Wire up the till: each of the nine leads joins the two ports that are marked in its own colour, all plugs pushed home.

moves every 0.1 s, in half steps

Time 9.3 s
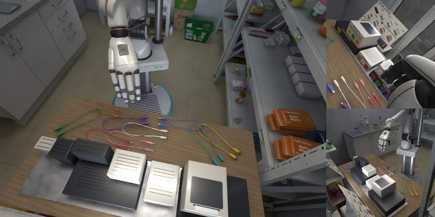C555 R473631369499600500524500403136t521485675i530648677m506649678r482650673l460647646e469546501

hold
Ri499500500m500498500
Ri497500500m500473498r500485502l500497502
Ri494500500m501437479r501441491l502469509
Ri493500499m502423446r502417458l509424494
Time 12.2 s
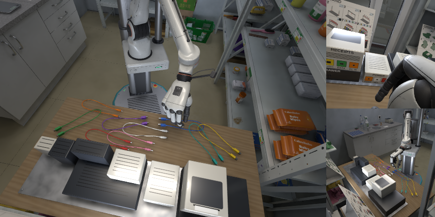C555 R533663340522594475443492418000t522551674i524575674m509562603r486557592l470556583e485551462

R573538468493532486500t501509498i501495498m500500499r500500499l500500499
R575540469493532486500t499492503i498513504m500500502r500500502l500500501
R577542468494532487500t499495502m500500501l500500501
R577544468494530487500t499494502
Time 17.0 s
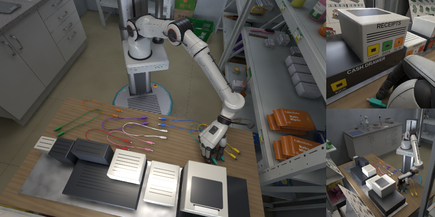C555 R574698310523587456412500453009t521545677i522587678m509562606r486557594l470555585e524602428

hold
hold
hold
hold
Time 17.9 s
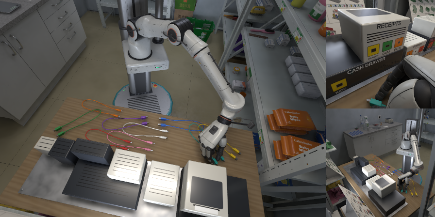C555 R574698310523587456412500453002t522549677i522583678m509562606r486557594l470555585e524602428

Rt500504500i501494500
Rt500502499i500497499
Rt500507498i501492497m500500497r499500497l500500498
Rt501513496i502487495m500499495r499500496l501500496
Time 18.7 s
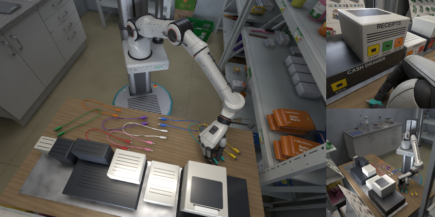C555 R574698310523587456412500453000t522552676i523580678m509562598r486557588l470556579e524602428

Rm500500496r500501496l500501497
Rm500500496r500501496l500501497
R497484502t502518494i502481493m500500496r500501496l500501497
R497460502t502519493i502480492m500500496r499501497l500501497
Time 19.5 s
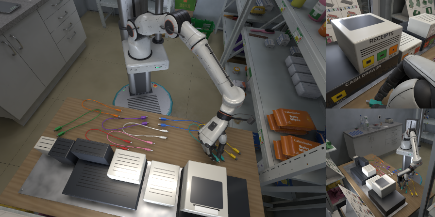C555 R572688310531584457410512458000t521552676i523579678m509563590r486560580l469559573e519592429

R480482506508512468500m500501499r500502499
R477486506508512468500
R480488506508512468500
R477490506508510468500
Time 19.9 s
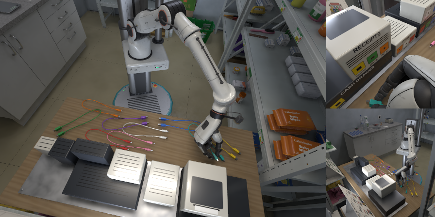C555 R569685311547577457412535468000t521552676i523579678m509564589r486561579l469559572e512584430

R480490506507510467500
R478492507507512467500
R481492508508512468500
R480492506508510468500
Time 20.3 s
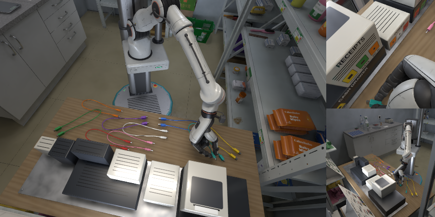C555 R567684312559567455420554476000t521552676i523579678m509564589r486561579l469559572e505578431

R480492506508510468500
R479496509508510468500
R481496508508510468500
R483496507507512467500
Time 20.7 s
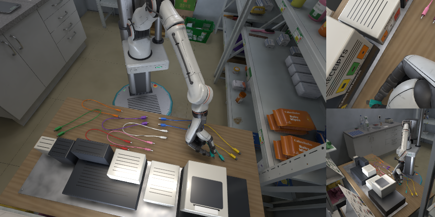C555 R564682313569554453433573486000t521552676i523579678m509564589r486561579l469559572e499573432

R483494507507510467500
R482496509508510468500
R483494507508510468500
R486496507506508469500
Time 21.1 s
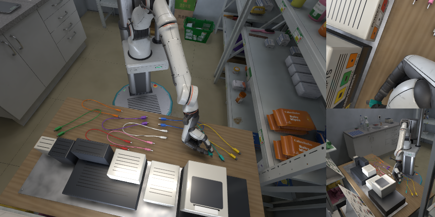C555 R561680314576537447454589497000t521552676i523579678m509564589r486561579l469559572e494571433

R486494507506508469500
R486492507506508472500
R484492506506510469500
R484494506506510469500
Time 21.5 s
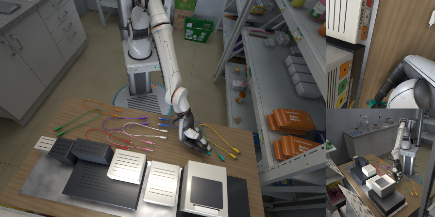C555 R558679315578523442475597504000t521552676i523579678m509564589r486561579l469559572e490569432

R482494505507510467500
R479492502507512467500
R478490493504510471500
R484492480502506482500
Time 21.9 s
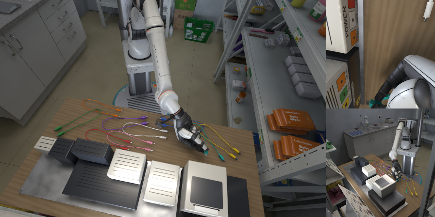C555 R554677315577509437495599509000t521552676i523579678m509564589r486561579l469559572e486569431

R489498476
R494498484501500497500
hold
hold
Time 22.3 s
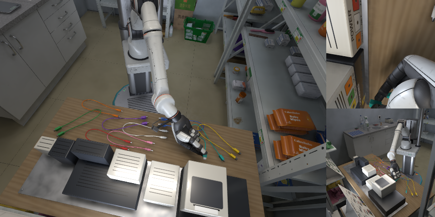C555 R552676311576505436501599510000t521552676i523579678m509564589r486561579l469559572e485571429

hold
hold
Rt503520494
R501498502
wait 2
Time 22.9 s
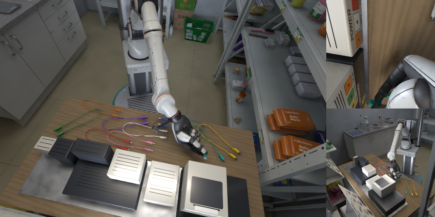C555 R553676311576506435501599510000t521552677i523579678m509564589r486561579l469559572e486571429

hold
hold
R495500496
R492500488497500499500
R489500481
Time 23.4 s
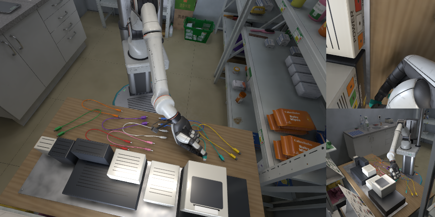C555 R552677309576505435501600509000t521552677i523579678m509564589r486561579l469559572e485572428

R489500476496500498500
R489500476
R490500478
R492498481497500499500
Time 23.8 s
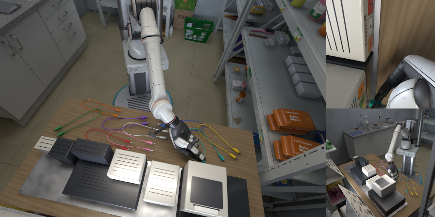C555 R550677304576503435502600508000t521552677i523579678m509564589r486561579l469559572e485575425

R496498486497500499500
hold
hold
hold
R498498501500502500500
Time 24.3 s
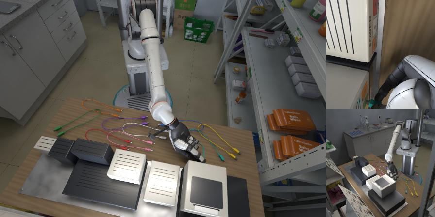C555 R550677302576502435502600507000t521552677i523579678m509564589r486561579l469559572e484576424

R498496501
R499496498
R499496496
R497498495
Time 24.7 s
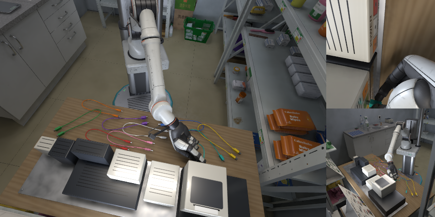C555 R550677302576503435502600507000t521552677i523579678m509564589r486561579l469559572e484576424

R497498495
R498498494t504520493
hold
hold
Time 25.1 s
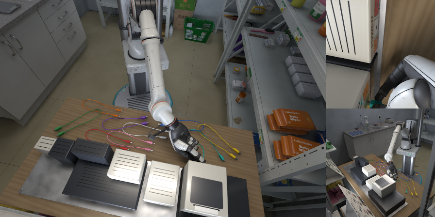C555 R549677301576503435502600507000t520552676i523579678m509564589r486561579l469559572e484577423

hold
R498496494
hold
hold
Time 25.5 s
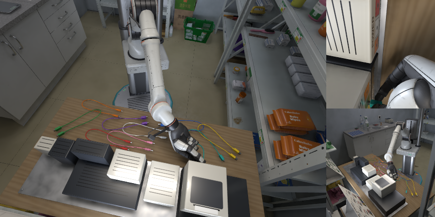C555 R549677301576503435502600507000t520553676i523580678m509564589r486561579l469559572e484577423

Rt506519493
hold
Rt506523492i504476491
R498494494503500498500t507526490i505474489
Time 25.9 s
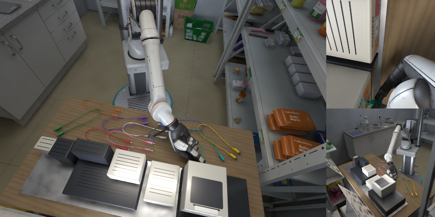C555 R549677301576503435502600507000t520553676i523579678m509564589r486561579l469559572e484577423

R497494492508500497500t507527490i505473489
R498492489511500498500
R497490488509500499500i503472488
R495492489504500499500
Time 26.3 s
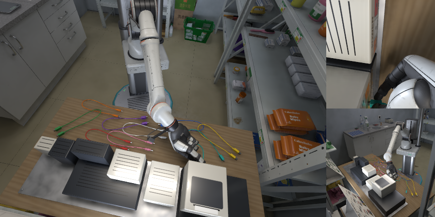C555 R549677300576506436503599514000t520554676i524580679m509564589r486561579l469559572e484578422

hold
hold
R499494491503502498500
R499492491506504498500
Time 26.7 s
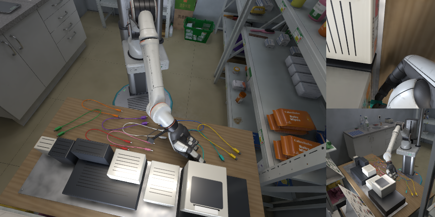C555 R549677300577507436504599515000t520554676i523580679m509564589r486561579l469559572e484578422

R501492490506506498500
R499492488506506498500t509525491
hold
hold
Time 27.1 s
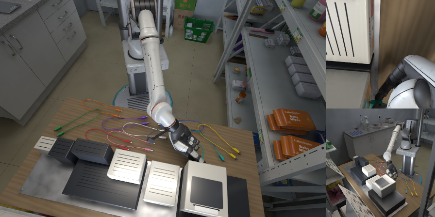C555 R549676300575509434505598520000t520554676i523580679m509564589r486561579l469559572e484578422

hold
R499496496t505513496i502486495
R500496500t500499500i500499500
R500496500i500501500
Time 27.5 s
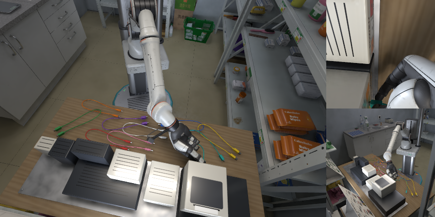C555 R549676300575509434505598520000t519552676i522582679m509564589r486561579l469559572e484577423

Rt500499500i500501500
Rt501498500i500501500
Rt501497500i500502500
Rt501491500i499508499m500497504r500498505l501498504
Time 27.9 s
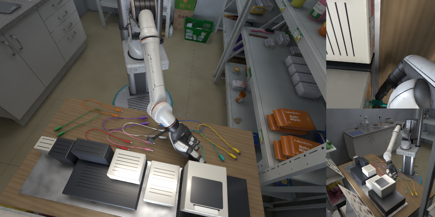C555 R549676300574509434505598519003t520550676i523584679m509564589r486561579l469559572e484577423

Rt501493500i499509498m500499505l500498504
Rt501495501i499506499m500499511r500497509l501498508
Ri499501500m500501507r500499506l501498506
Rm500500504r500500505l500500504
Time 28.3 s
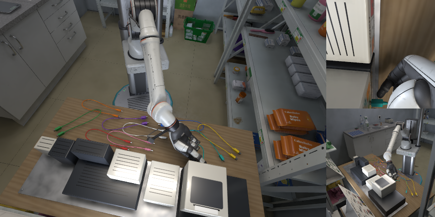C555 R549676300574509434505598519013t521543677i521591678m509562599r486558589l469556581e484577423

Ri500498500m500500503r500500503l500500502
R496498505r500500503l501500503
R484496523503500501500m499500503r500500503l501500502
R475490546506502501500m499500503r500499502l501500502
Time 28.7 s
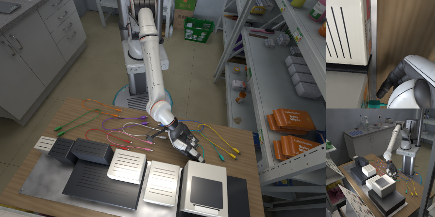C555 R547676303574510434505598521012t521543677i522590678m509562602r486558593l470556584e483576424

R482476567m499500503r500499502
R497466579503502501500m500500503r500499501
R522456579500500500500
R539452570497498499500i500499500m500500501
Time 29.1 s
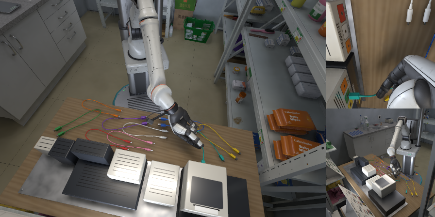C555 R549669319574511433505598521012t521543677i522590678m509562605r486557594l470556584e482565435

R538458554496498498500
R526470535496498498500
R513484520m499500500
hold
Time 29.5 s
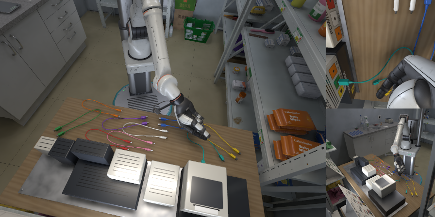C555 R554663325574509433506598519011t521543677i522590678m508561605r486557594l470556584e483560443

R498496501500498500500
Ri501500500
hold
B501501500
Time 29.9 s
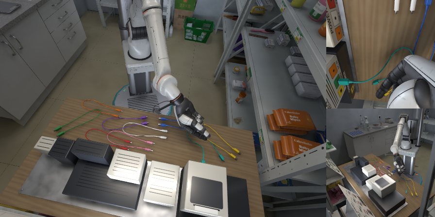C555 R554663325574509434505598519011t521543677i523589678m508561605r486557594l470556584e483560443

Rm499500500 B505508500
B513520500
B522533499
Rm499500500 B527541499
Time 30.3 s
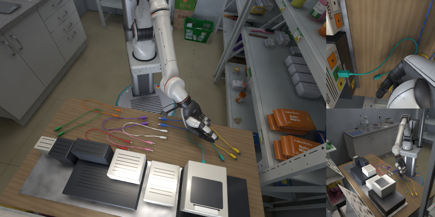C555 R564663321575509434506598519011t521543677i523589678m507562605r486557594l470556584e492560439

B528542499
Ri501500500m499500500 B525537500
Rm499500500 B518526500
R493496504m498500500 B508513500
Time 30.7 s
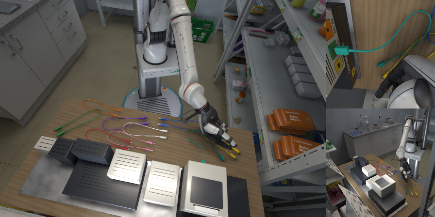C555 R580664315574509434505598520011t521543677i525589678m506562605r486557594l470556584e509560433

hold
Ri500501500
Ri501501500m499500500
hold
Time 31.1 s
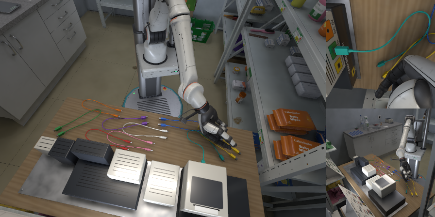C555 R580663315574509434506598519011t521543677i526588678m505562606r486557594l470556584e510560433

Rm498500500
Ri500501500
Ri501501500m498500500
hold
Rm498500500
Rt501498500i503503501
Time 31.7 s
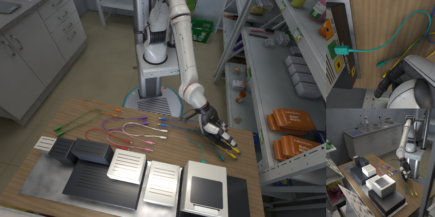C555 R580663315574509434505598519011t521543677i528588678m503562606r486557594l470556584e510560433

R491498501500498507500i503504501m498500500
R484498501501498516500m498500500
R480498499504498524500i501502500
R479498497504496531500m498500500
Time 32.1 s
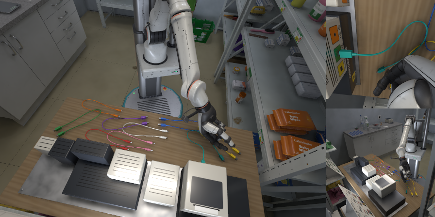C555 R577664315574520436492597521014t522541677i532591678m501562606r486557594l470556584e510559434

R478498496502496532500
R478496496503498534500
R479496497503498534500
R481496496504498535500
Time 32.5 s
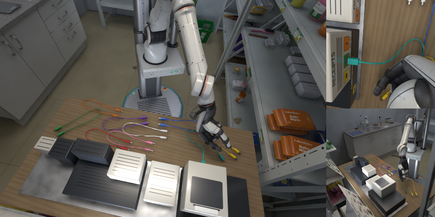C555 R573664314569539439468592522014t522541677i532592678m501562606r486558594l470556584e511559436

R481496496504498535500r499500500
R483496497504498538500
R483498497504498538500
R485498496503498537500
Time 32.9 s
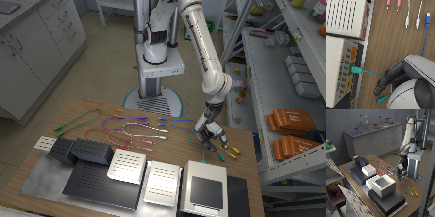C555 R568665314557558442444579524014t522541677i532592678m501562606r485557594l470556585e515560434

R485496496503496537500
R486498497503496537500
R486498497503498537500
R486500497504498538500
